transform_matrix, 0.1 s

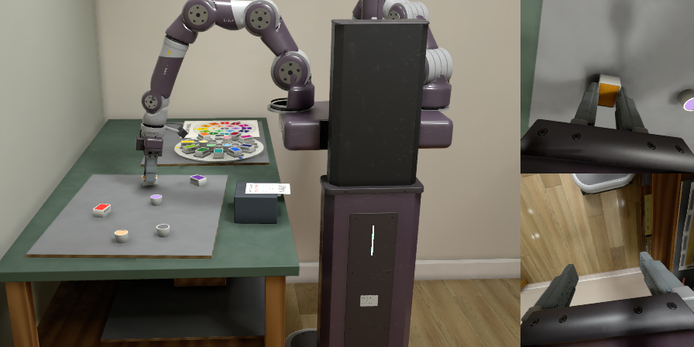R 412 -35 77, 0 0 -100, 0 100 0, 94. L 97 595 44, -3 13 -99, -97 -22 0, 28. Base. Camera -1643 347 637, 95 -4 -32, -4 -100 0
right matrix: -1.000 0.000 -0.002 0.412 0.000 1.000 -0.002 -0.035 0.002 -0.002 -1.000 0.077; gripper: 0.094
left matrix: 0.223 -0.975 -0.028 0.097 -0.966 -0.224 0.129 0.595 -0.132 -0.002 -0.991 0.044; gripper: 0.028
base: 0.000 0.000 0.000

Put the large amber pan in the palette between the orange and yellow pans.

left matrix: 0.180 -0.983 -0.022 0.119 -0.975 -0.181 0.129 0.591 -0.131 -0.001 -0.991 0.071; gripper: 0.024
